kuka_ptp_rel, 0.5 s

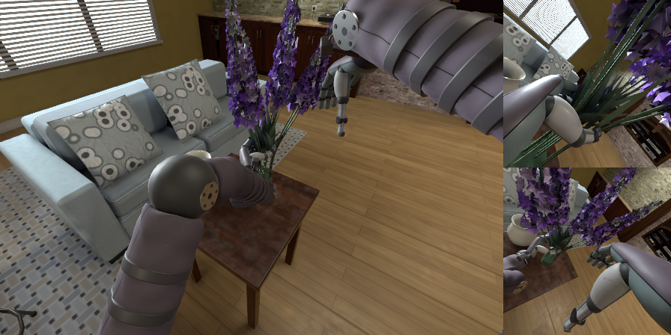R joints -20 -3 8 90 -34 68 28, 523 -206 609, 0 0 -100, 100 0 0, 114, tips 15 -24 137, 21 109 141, 4 109 141, -13 110 136, -28 111 118. L joints -40 51 -16 99 22 -57 65, 753 -87 377, 68 -73 -1, -73 -67 -13, 42, tips 16 -12 139, 20 -73 141, 4 -65 140, -12 -62 136, -28 -71 120. Torso joints 539. Camera 58 -5 853, 76 -3 -65, -4 -100 0

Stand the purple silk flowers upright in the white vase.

R: PTP_REL {A1 -0.01, A2 0.04, A3 0.01, A4 -0.09, A5 0.01, A6 0.06, A7 -0.02}
L: PTP_REL {A1 5.91, A2 -9.86, A3 -2.26, A4 0.71, A5 -12.24, A6 7.56, A7 8.41}
L: GRIP(27.2)
L: SET_thumb({thumb_x -1.1, thumb_y -0.8, thumb_z 0.0})
L: SET_little({little_x 1.0, little_y -0.5, little_z 0.1})
